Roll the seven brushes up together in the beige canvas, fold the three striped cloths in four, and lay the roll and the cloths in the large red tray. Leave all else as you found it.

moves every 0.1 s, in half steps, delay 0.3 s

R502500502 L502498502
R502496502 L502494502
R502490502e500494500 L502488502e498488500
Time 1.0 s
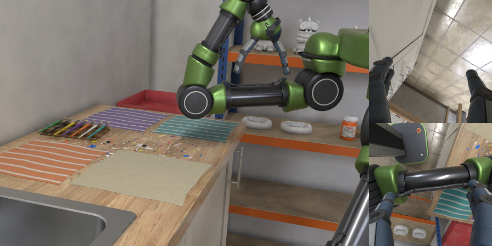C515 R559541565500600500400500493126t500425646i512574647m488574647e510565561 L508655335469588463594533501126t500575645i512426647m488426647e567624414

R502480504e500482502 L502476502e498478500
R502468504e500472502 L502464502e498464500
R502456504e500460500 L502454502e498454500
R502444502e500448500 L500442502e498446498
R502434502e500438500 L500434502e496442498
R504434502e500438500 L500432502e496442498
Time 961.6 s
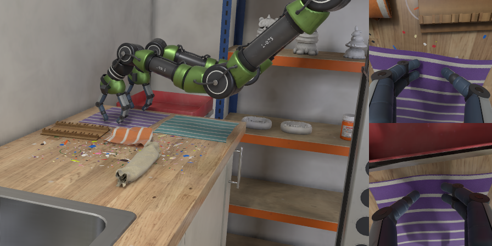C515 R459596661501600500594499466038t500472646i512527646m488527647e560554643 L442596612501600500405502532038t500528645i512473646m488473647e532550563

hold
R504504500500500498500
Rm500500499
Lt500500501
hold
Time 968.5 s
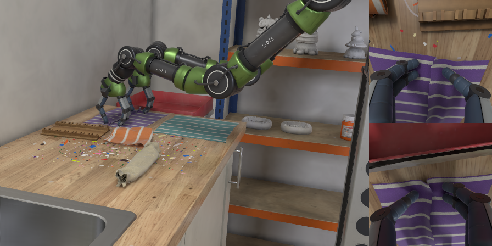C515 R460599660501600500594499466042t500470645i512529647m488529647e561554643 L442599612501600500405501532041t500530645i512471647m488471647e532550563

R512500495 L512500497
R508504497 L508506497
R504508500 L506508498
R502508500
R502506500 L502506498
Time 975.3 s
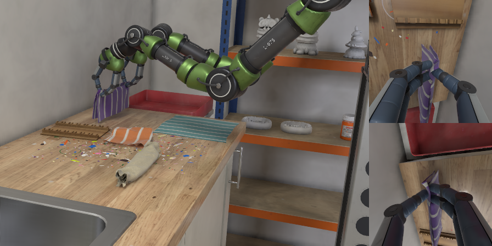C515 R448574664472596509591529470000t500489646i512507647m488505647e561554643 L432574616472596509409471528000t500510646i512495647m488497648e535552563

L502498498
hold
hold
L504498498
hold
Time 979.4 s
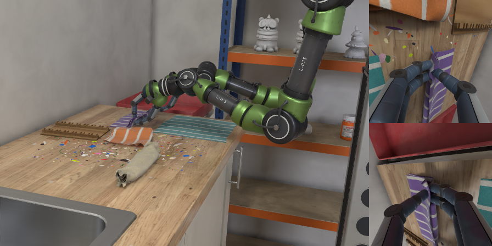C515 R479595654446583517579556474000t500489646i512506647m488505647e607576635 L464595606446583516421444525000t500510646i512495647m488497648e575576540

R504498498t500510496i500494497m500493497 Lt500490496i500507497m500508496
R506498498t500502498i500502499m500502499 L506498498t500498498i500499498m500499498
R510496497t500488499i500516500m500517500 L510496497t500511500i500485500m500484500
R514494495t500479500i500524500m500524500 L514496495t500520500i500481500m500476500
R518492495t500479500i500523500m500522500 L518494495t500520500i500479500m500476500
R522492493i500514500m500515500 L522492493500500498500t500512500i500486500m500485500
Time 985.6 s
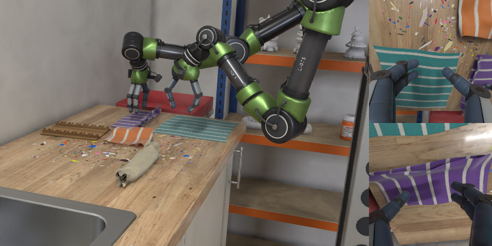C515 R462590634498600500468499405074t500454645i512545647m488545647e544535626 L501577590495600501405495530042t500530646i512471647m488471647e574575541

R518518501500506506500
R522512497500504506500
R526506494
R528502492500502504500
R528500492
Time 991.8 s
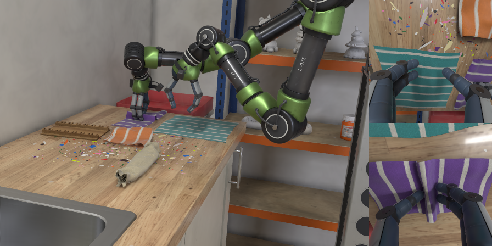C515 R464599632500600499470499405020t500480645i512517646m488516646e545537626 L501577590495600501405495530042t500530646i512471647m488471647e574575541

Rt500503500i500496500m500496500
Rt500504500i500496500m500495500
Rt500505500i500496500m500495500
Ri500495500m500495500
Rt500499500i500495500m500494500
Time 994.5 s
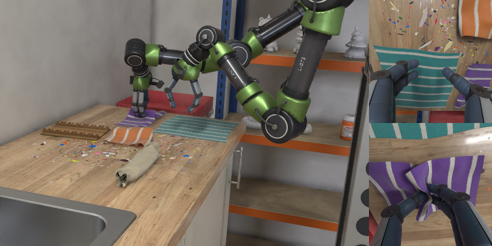C515 R464595632498600500471499404000t500486645i512502646m488501647e546538626 L501577590495600501405495530042t500530646i512471647m488471647e574575541

R496454504505492508500
R494450504505486508500
R492448507505480508500
R488444507507474510500
R487442509507470510500
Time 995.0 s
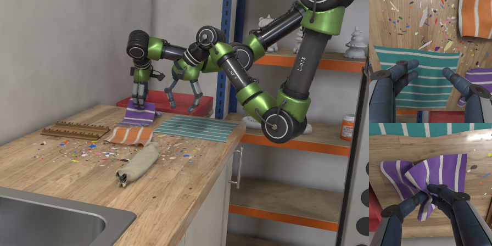C515 R463588633494600502475500403000t500486645i512502646m488501647e548540625 L501577590495600501405495530042t500530646i512471647m488471647e574575541

R483446511509468509500
R481452513509466509500
R479464513511464509500
R477472514511462507500
R475480516510462505500
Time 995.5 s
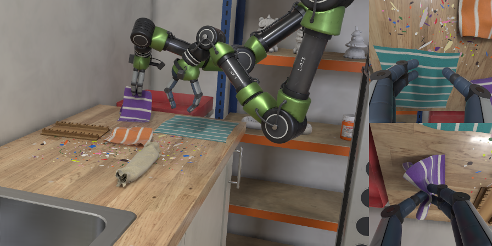C515 R460576635487599505495504400000t500487645i512502646m488501647e550542625 L501577590495600501405495530042t500530646i512471647m488471647e574575541

R475482516510462505500
R475484516510462505500
R475486516510462505500
R473486518511462507500
R473488518513462507500
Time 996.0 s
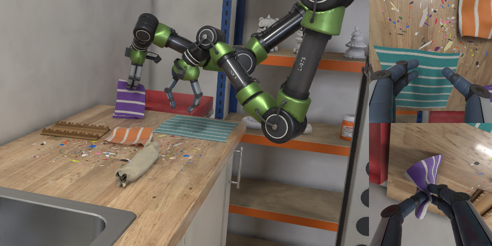C515 R455572637481598507518510402000t500487645i512502646m488501647e551544626 L501577590495600501405495530042t500530646i512471647m488471647e574575541

R473492516512462505500
R473494516510462505500
R475494516510462505500
R475496516512462505500
R475496516514462505500
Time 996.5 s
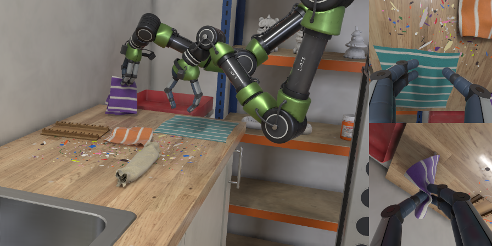C515 R448569641476597509546520413000t500487645i512502646m488501647e552545628 L501577590495600501405495530042t500530646i512471647m488471647e574575541

R475498514514464505500
R475498514514464505500
R475500514514464505500
R477500514514466505500
R479502511512468503500
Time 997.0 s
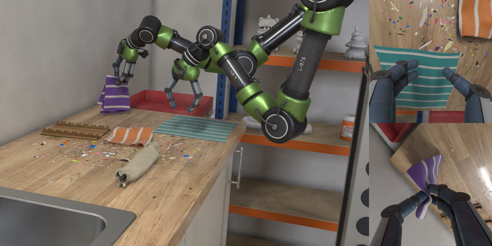C515 R442569644470595510567528431000t500487645i512502646m488501647e553547631 L501577590495600501405495530042t500530646i512471647m488471647e574575541

R481502509512470503500
R483502509510472503500
R485502509510476503500
R487502509508478503500
R488502507508480503500
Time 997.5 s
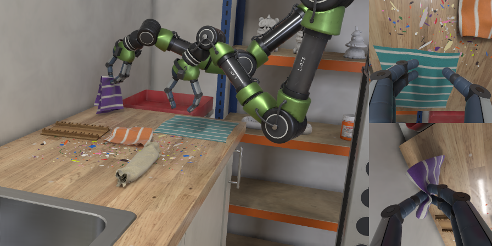C515 R437569646466593512579535449000t500487645i512502646m488501647e553547633 L501577590495600501405495530042t500530646i512471647m488471647e574575541

R490502507508482503500
R492502505506486502500
R492500505504488502500
R494500504504490502500
R496500502504492502500
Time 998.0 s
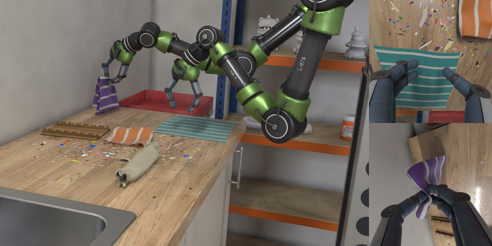C515 R433570648462592512585540466000t500487645i512502646m488501647e553548635 L501577590495600501405495530042t500530646i512471647m488471647e574575541

R500500502502494502500
hold
R502498500
hold
hold
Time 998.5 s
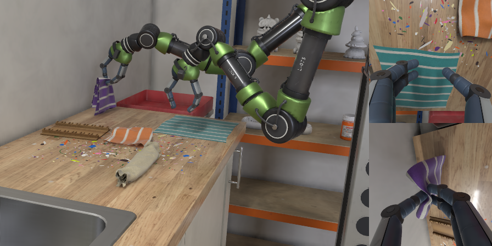C515 R432571649461591512587541473000t500487645i512502646m488501647e553548636 L501577590495600501405495530042t500530646i512471647m488471647e574575541

hold
hold
hold
hold
hold
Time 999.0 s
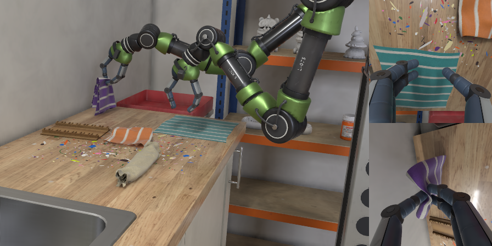C515 R432571649461591512587541473000t500487645i512502646m488501647e554548636 L501577590495600501405495530042t500530646i512471647m488471647e574575541

R508502497500500502500
R512506497502500504500
R518512495503500508500
R522514495505500512500
R528520492505500514500
R531520490505500518500
R537524489505500516500
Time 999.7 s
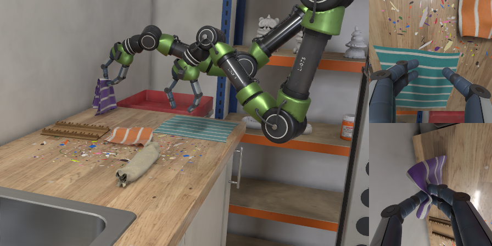C515 R433571649460591513587542473000t500487645i512502646m488501647e555550636 L501577590495600501405495530042t500530646i512471647m488471647e574575541

R541524487503500514500
R543526487503500512500
R543526487503500510500
R543526487505500510500
R541528487503500508500
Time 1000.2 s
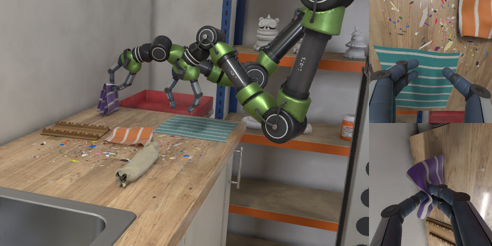C515 R439576647450585516581553475000t500487645i512502646m488501647e566559634 L501577590495600501405495530042t500530646i512471647m488471647e574575541

R541528487502500506500
R541528487
R541530487
R539528487500500502500
R539530487
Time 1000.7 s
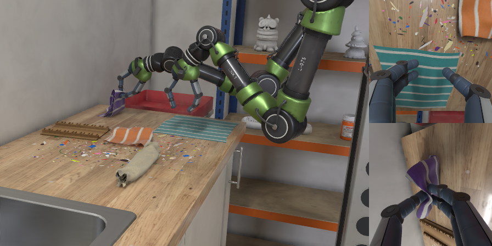C515 R447582644444581517578558476000t500487645i512502646m488501647e577566633 L501577590495600501405495530042t500530646i512471647m488471647e574575541

R539528487500500502500
R539528489
R539526489
R537524489
R533520490
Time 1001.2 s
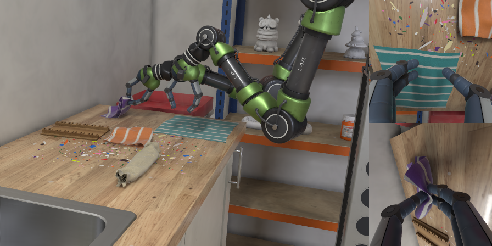C515 R455588642443581517577559476000t500487645i512502646m488501647e585570632 L501577590495600501405495530042t500530646i512471647m488471647e574575541

R529516490
R524514492
R520510495
R514508495
hold
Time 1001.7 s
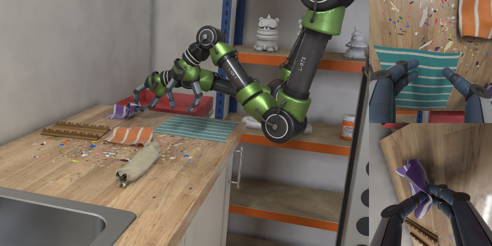C515 R462593640443580518577559476000t500487645i512502646m488501647e593573632 L501577590495600501405495530042t500530646i512471647m488471647e574575541

hold
R504500500
hold
hold
hold
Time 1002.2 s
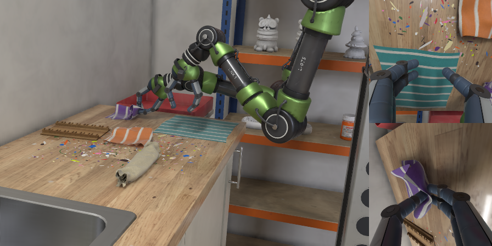C515 R465595639443580517577559476000t500487645i512502646m488501647e595573632 L501577590495600501405495530042t500530646i512471647m488471647e574575541

R504498500t500505498i500498499m500496498
R506498498t500497500i500510501m500509500
R510496497t500487501i500520501m500518500 L502500498
R514496495t500483501i500520500m500524500
R520494495i500519500m500521500
R524492492t500493500i500512500 L502500500
R528490492500500498500 L504502500
R532488492500500496500
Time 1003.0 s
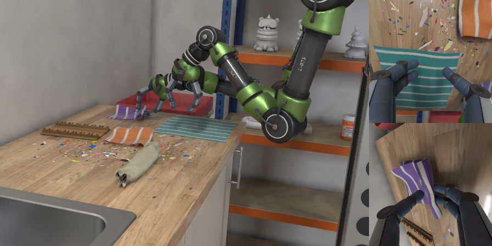C515 R466595639443580518577559476015t500480645i512514647m488511646e596574632 L501578590495600501405495530042t500530646i512471647m488471647e574575541

R536484492498500494500 L506504500
R540482491497500492500 L506504500
R544476493495500488500 L506504500
R546472495495500484500 L508504501500500498500
R548466501495502482500 L508506501
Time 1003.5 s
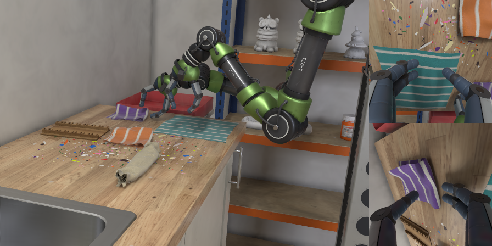C515 R471593637445581517578558476041t500470646i512529647m488528646e600575632 L502578590495600501405495530042t500530646i512471647m488471647e575576541

R552464503493502480500 L508508501
R561468506492502476500 L510508501
R569476507492500474500 L512510503
R575484509492500472500 L512510503500500498500
R581492511490500473500 L512512503
